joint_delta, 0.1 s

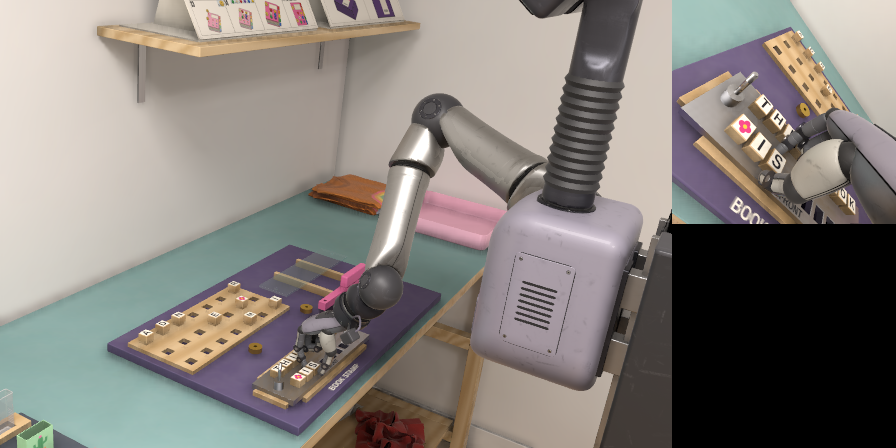R joints 112 25 29 129 27 57 -46, 407 -79 47, 0 0 -100, 100 -2 0, 10, tips 12 24 104, 14 56 105, 5 38 53, -8 36 47. Torso joints 810. Base. Camera -90 898 726, 41 -84 -36, -87 -48 11

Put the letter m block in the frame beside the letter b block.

R530505500514521491489502t500498500i500502500m500500500r500500500 B500500500
